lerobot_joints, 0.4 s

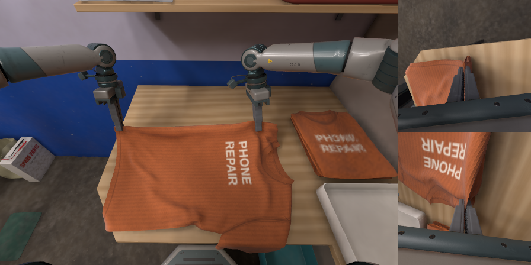R joints 95 30 -109 88 -76 94 -37, 587 -230 895, -32 -20 -93, 95 0 -33, 4. L joints 95 43 -108 87 107 -90 -48, 587 311 895, -32 0 -95, 95 0 -32, 4. Torso joints 687. Base. Head 0 50. Camera 134 1 1407, 64 0 -77, 0 -100 0
{"right_j1.pos": 95.2, "right_j2.pos": 30.2, "right_j3.pos": -108.8, "right_j4.pos": 87.7, "right_j5.pos": -76.2, "right_j6.pos": 94.5, "right_j7.pos": -36.7, "right_grip.pos": 3, "left_j1.pos": 95.0, "left_j2.pos": 43.0, "left_j3.pos": -107.6, "left_j4.pos": 87.2, "left_j5.pos": 106.9, "left_j6.pos": -90.1, "left_j7.pos": -48.4, "left_grip.pos": 3, "t1.pos": 686.7, "forward.pos": 0.0, "left.pos": 0.0, "turn_left.pos": 0.0, "pan.pos": 0.0, "tilt.pos": 50.0}

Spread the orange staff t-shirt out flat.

{"right_j1.pos": 90.0, "right_j2.pos": 22.9, "right_j3.pos": -109.1, "right_j4.pos": 68.8, "right_j5.pos": -76.6, "right_j6.pos": 95.8, "right_j7.pos": -47.8, "right_grip.pos": 1, "left_j1.pos": 90.0, "left_j2.pos": 34.8, "left_j3.pos": -108.2, "left_j4.pos": 68.1, "left_j5.pos": 108.0, "left_j6.pos": -91.7, "left_j7.pos": -59.1, "left_grip.pos": 1, "t1.pos": 685.5, "forward.pos": 0.0, "left.pos": 0.0, "turn_left.pos": 0.0, "pan.pos": 0.0, "tilt.pos": 50.0}
